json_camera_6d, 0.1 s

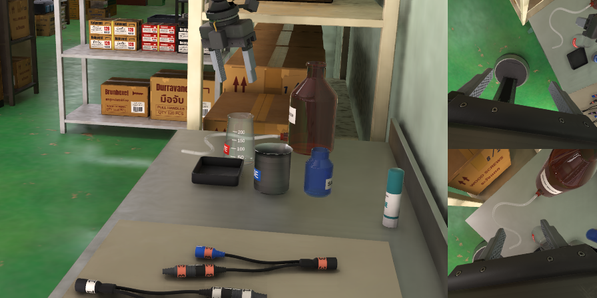R 27 -159 1401, 21 89 41, 81 8 -59, 70. L -222 -360 1391, -3 95 30, 60 25 -75, 110. Camera 429, 3 -95 -30
{"right": {"position": [0.027, -0.159, 1.401], "rotation": [0.552, -0.455, 0.699, 0.807, 0.077, -0.586], "gripper": 0.070}, "left": {"position": [-0.222, -0.360, 1.391], "rotation": [0.796, -0.157, 0.584, 0.604, 0.255, -0.755], "gripper": 0.110}}

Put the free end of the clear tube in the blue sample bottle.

{"right": {"position": [0.050, -0.184, 1.391], "rotation": [0.620, -0.536, 0.573, 0.723, 0.105, -0.683], "gripper": 0.070}, "left": {"position": [-0.222, -0.360, 1.391], "rotation": [0.796, -0.157, 0.584, 0.604, 0.255, -0.755], "gripper": 0.110}}
